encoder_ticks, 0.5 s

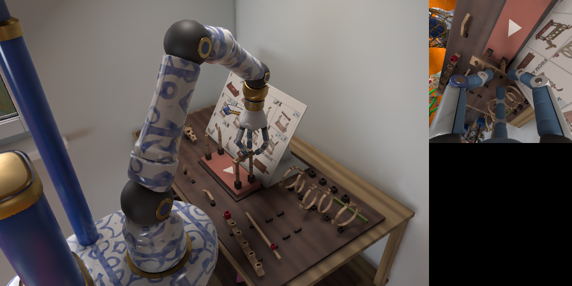R joints -15 27 0 102 2 56 21, 482 122 179, -8 1 -100, 99 -12 -8, 30, tips 0 -23 146, 20 11 146, -20 12 146. Torso joints 508. Base. Camera -136 -531 833, 48 66 -57, 78 -62 -6
1875,2351,2046,3208,2076,2684,2282,30,0,-23,146,20,11,146,-20,12,146,508,0,0,2048

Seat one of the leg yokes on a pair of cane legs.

1875,2364,2046,3215,2076,2664,2282,30,0,-23,146,20,11,146,-20,12,146,508,0,0,2048
